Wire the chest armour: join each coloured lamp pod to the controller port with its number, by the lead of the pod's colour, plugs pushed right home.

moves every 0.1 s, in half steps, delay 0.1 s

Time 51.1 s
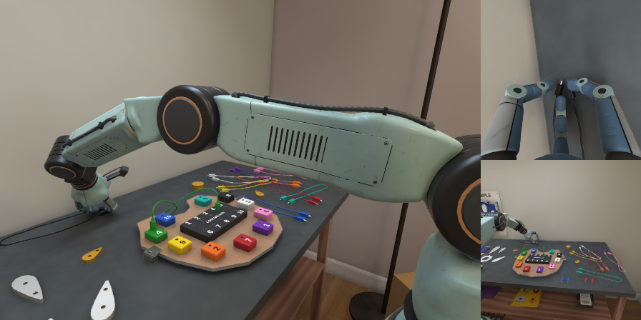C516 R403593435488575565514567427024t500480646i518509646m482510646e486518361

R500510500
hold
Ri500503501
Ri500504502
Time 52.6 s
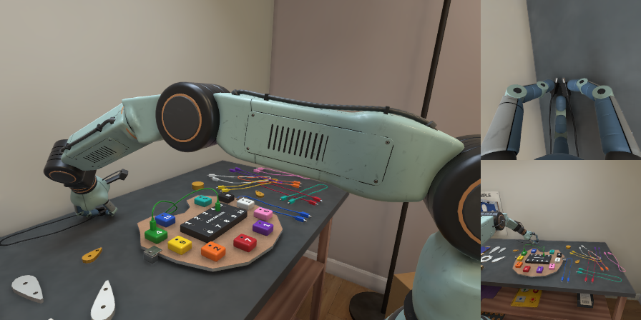C516 R404594433488575566514567427025t500480646i517511647m482510646e485516361

hold
Ri501502501
hold
Rt500504500i497498500m504498500
R500504500i496497500
R500506500t500504501i496497500m504498500
R500506500t500504501i498499500m500500501
R500508500t500504500i500501500m499501500
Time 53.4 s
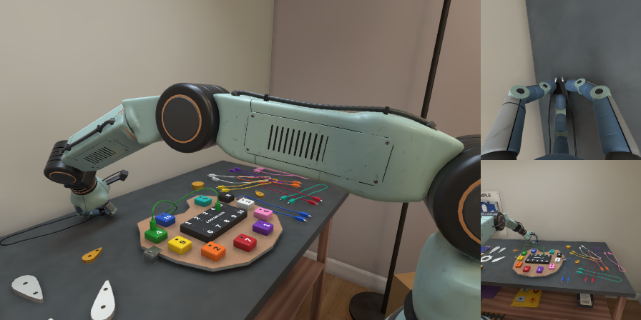C516 R404595433488575566514567427017t500484647i515507647m485508647e485516361

R500510502t500505500
R500510502t500507496i489496495m511495495
R500510502t500517490i475489485m524488486
R500506502t500524482i465483472m534483473
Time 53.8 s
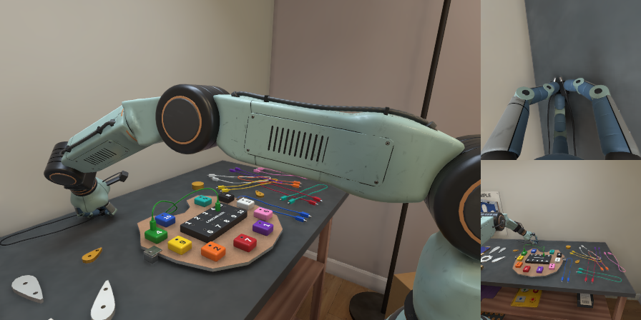C516 R404595433488575566514567427011t500490646i514505646m486506645e485517361

R500492502t500525481i463483468m534483470
R498478500i463485468m531485473
R500458500t500520485i462487467m528485475
R500444500i461488467m527483476
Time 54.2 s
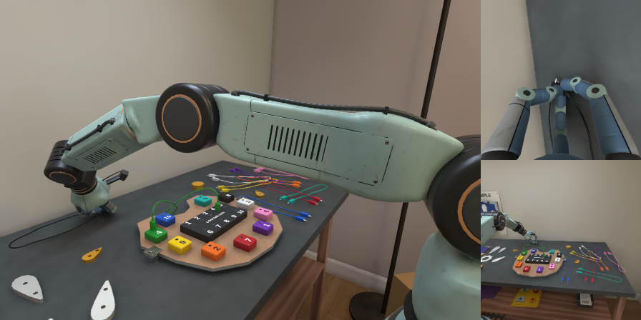C516 R403594434488575566514567427001t500496642i514499644m494504642e486516361

R500450500t500518487i460489467m526482476
R500466500i460490467
R500484500
R500492500
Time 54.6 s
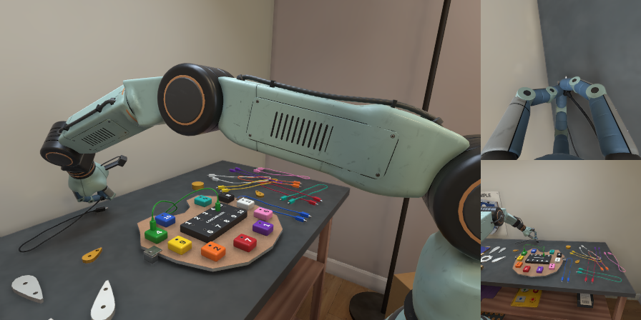C516 R404584433488575566514567427001t500496641i514499644m494505642e487509360

Rt501518487i459491466m526481476
hold
hold
hold
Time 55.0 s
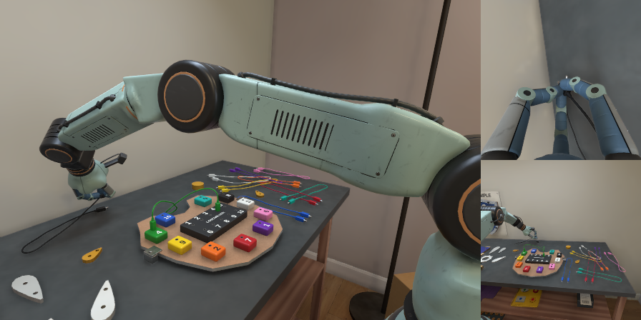C516 R404583433488575566514567427001t500496641i514499644m494504642e487509360

Rt501518487i459492465m525480476
R507506493t501518487i458492464
R526526468t502518487
R542542450t502518487i458492464
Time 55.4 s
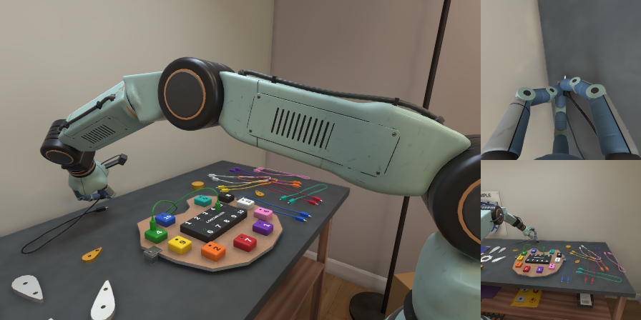C516 R405584432488575566514567427001t500496641i513499644m493503642e487508360

R538544454t502518488i458492464
R526538468t502517488
R512524486t502517488
R504512497t502517488i458491463
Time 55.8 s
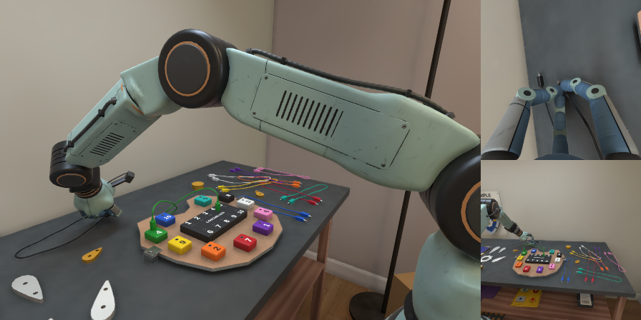C516 R412593423488575566514567427001t500496642i512501645m492502642e488500357

R500506500t502517488
R500502500t502517488
Rt502517488m528483475
Rt502517488i458491462
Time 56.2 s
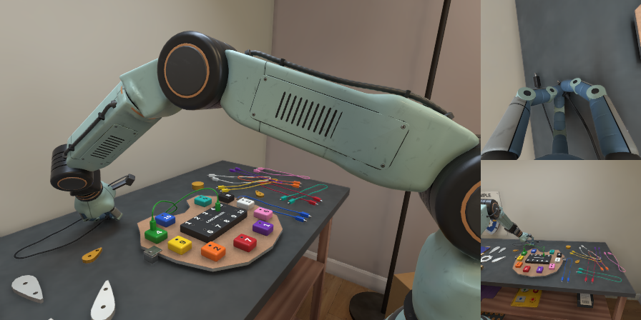C516 R412594423488575565514566426001t500496642i512501645m492502642e488500357

Rt501511493i468492476m520488485
R500500500502500500500t500503498i492498496m505497497
Rt500499500i501501500m499500500
Rt500497500i502502500m497501500
Ri502502500
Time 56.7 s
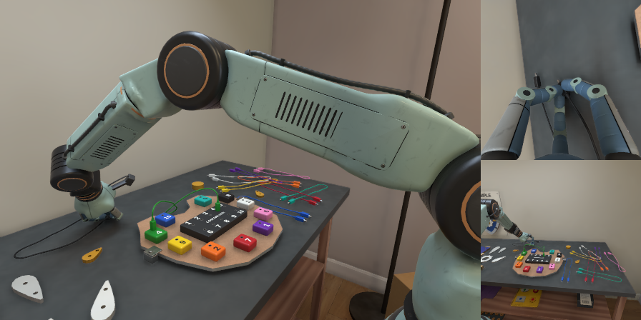C516 R412594423488574566514567427004t500494642i514502645m490503643e488500357

hold
Rt500499500
hold
Rm501500500
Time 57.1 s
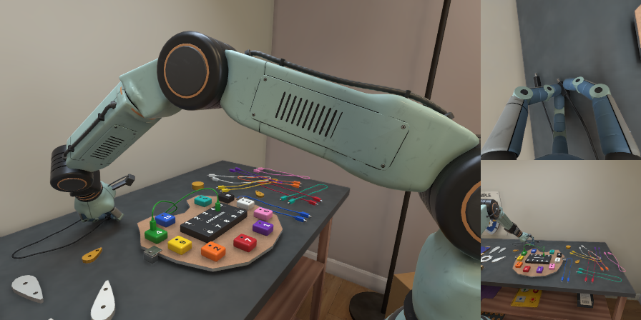C516 R412594423488574566514567427009t500492642i516504645m488504643e488500357

hold
R500498500
R501492496
R501486490
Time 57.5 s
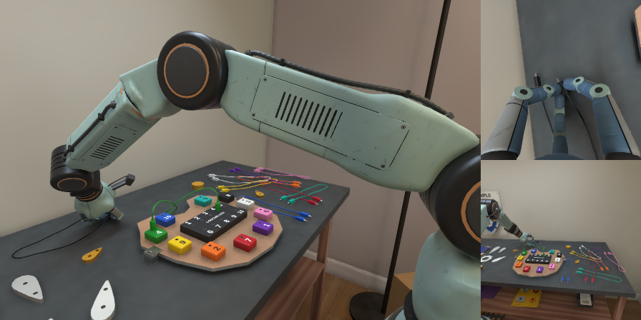C516 R412594423488574566514567427009t500491642i516504645m489504643e488500357

R502476484
R503470479
R504470481
R504480487
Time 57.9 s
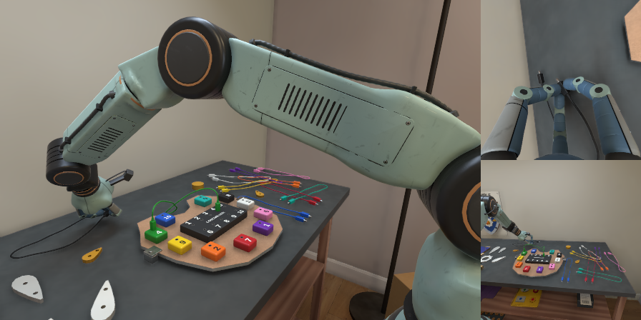C516 R413588420488574566514567427009t500491642i516504645m489504643e490494354

R501490494
hold
hold
hold
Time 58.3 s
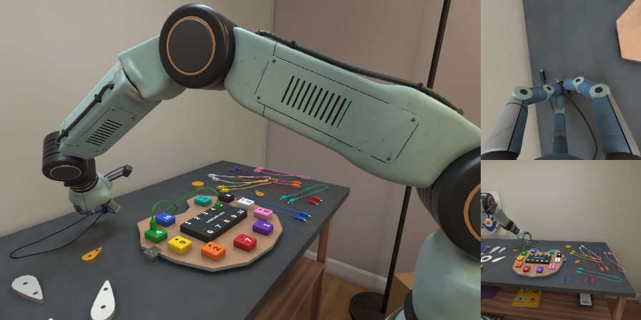C516 R413586418488574566514567427009t500491642i516504645m489504643e490493354

hold
R500516512
R497532523
R497534523
R496524517
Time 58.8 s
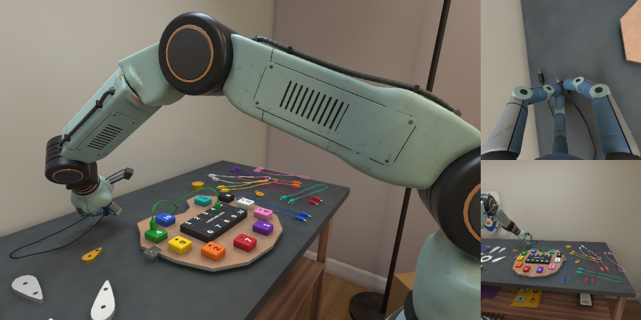C516 R413591421489574566514567427009t500491642i516504645m489504643e489498356

R497516508
R499508504
hold
hold
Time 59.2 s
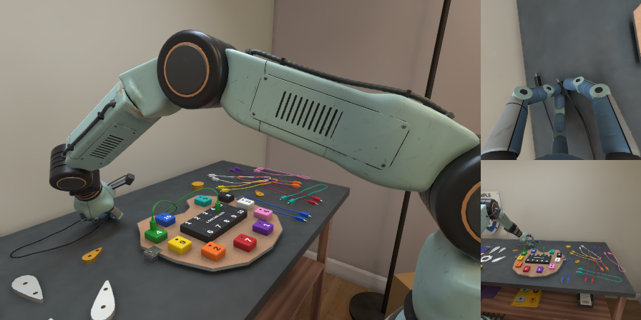C516 R412594423489574566514567427009t500491642i516504645m489504643e488500357

hold
Rt500493502i502503500m496503501
Rt500490503i502505501m495505503
Rt500491503i502505501m494505503
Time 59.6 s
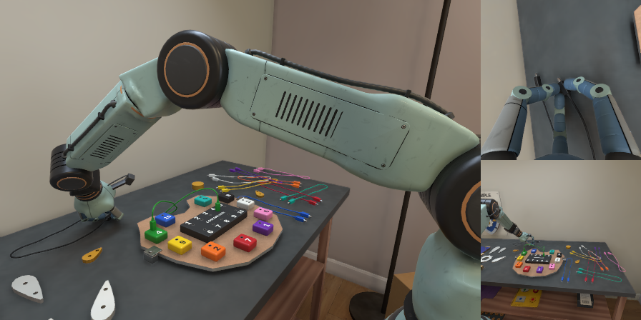C516 R412594423488574566514567427016t500486644i518506646m486506644e488500357

Rt500494502i501504501m496504502
hold
Rt500498501
R500502500m499501500
R500504500i500501500
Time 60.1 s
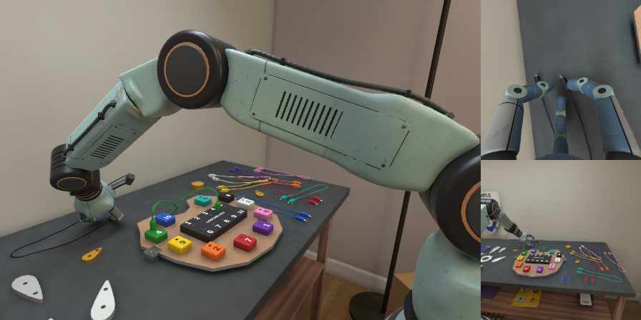C516 R412594423488574566514567427025t500479646i518510646m482510646e488500357

R500504500
R500504500
hold
hold
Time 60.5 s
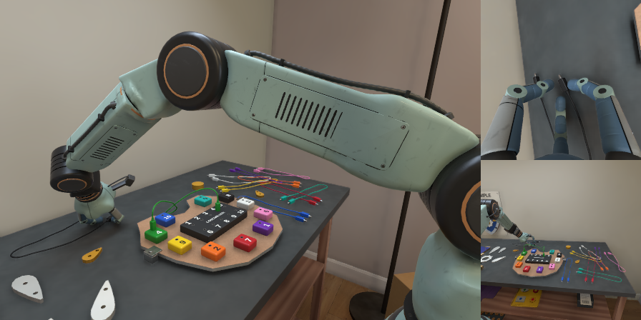C516 R412594423488574566514567427026t500479647i518510646m482510646e488501357

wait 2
R500498502498514500500t500502499i498499499m502499499
R501498504498528500500t500508497i491495496m509495496
R501500504500532500500t500514494i484491492m516491492
R503502504500532500500t500516493i481489489m519489489
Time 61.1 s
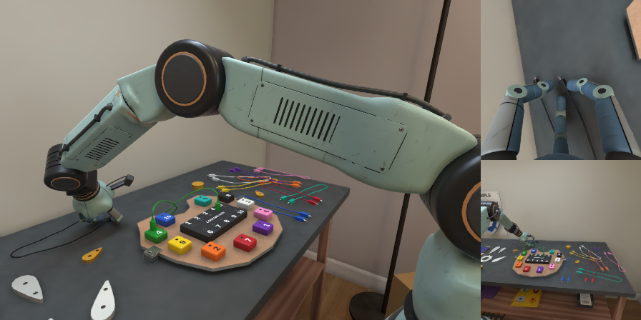C516 R412594424495575566506566425020t500482646i515509645m484509645e487504356

R503502504500532500500t500497502i502502502m498502502
R500502502498528500500t500489505i507507504m493508505
R500504502498518500500t500489505i508509505m492509506
R500504502m494506503
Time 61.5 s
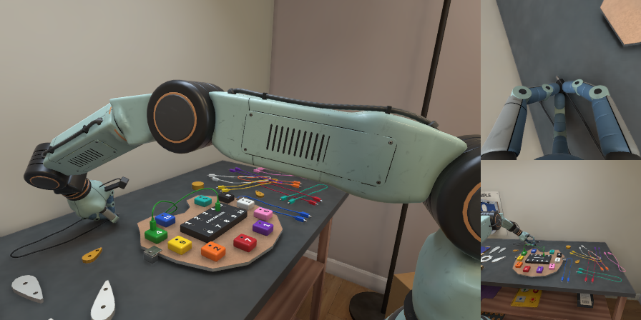C516 R413594425510575565489566426012t500486645i513506645m487506644e484517356

Ri502502501m498502501
R502504500
hold
R500504500
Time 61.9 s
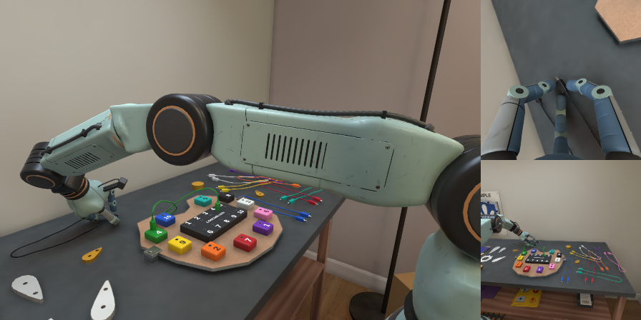C516 R413594425512575565487566426022t500481647i516509646m483509647e483520356

hold
hold
R500506502t500505500i496498500m504498500
R500508502m505498500
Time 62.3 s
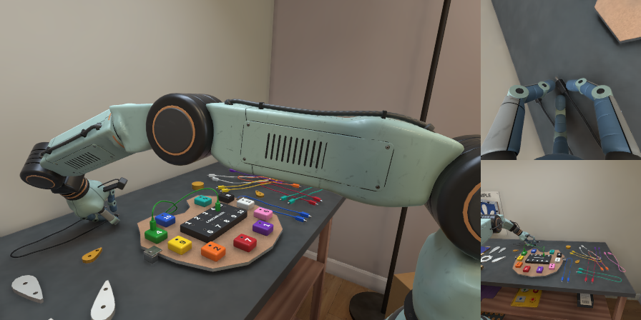C516 R413595425512575565487566426021t500481647i516509646m483509647e483520356

R500510502t500505500
R500512500t500505500i496499501m505499501
R500512500t500501499i500502500m501502500
R502512502t500507496i491498495m509498495
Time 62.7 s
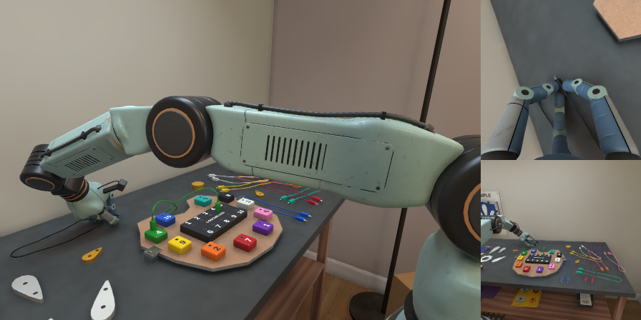C516 R413596424512575565487566426009t500488647i513503646m488503646e483521356

R503512504t500514492i482494489m518494489
R501506504t500521487i474490482m526489481
R500496502t500527481i468485473m533485472
R500482502i467484471m534485470
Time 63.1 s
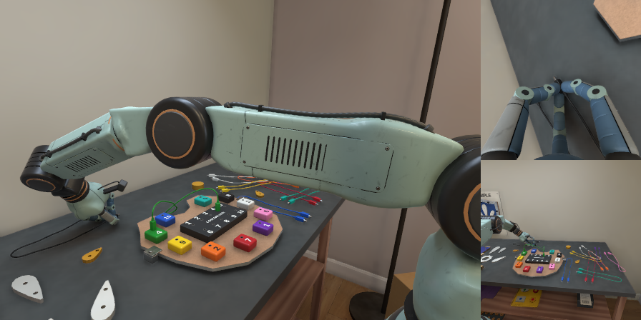C516 R413596425512575565487566426004t500491644i511503644m490502644e483521356

R500462500t500523483i466485471m533485471
R502446500t500521485m532486472
R500450500
R500466500t500520486m532486473
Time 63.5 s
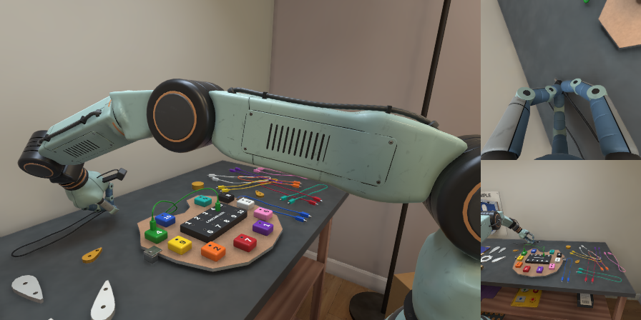C516 R413586425512575565487566426002t500494643i512502644m491502644e484514356

R500482500
hold
hold
hold
R514488500496500501500
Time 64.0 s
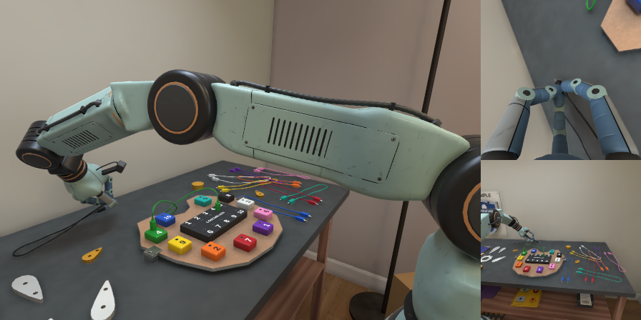C516 R413584425512575565487566426002t500494643i512502644m491502644e484512356

R530476500490500503500i465487471m532487473
R554458499479502507500
R570448497469502508500t500519487
R576446498465502511500
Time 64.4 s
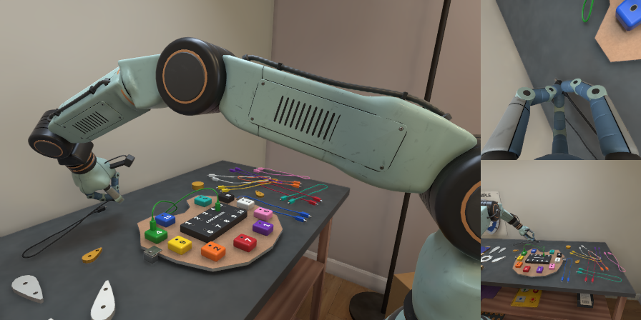C516 R420579424510580559485560421002t500494643i512502644m491502644e489498358

R576450498463504511500
R574458498461504509500
R573466500461502509500i464487470
R573472502461502511500m532488473
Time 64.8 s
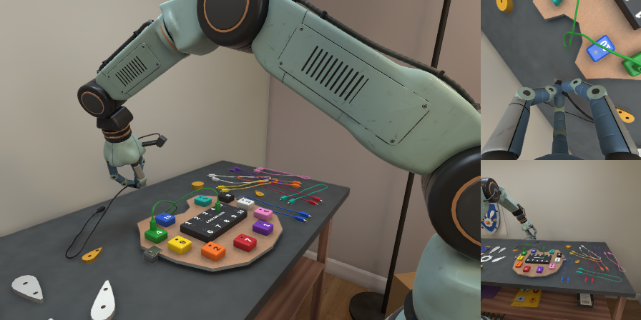C516 R438568423504594533479533408002t500494643i512502644m491502644e506474363

R571476500461504511500i464488470
R571482500461504509500
R571486500463502509500t501518488
R573490500463502511500
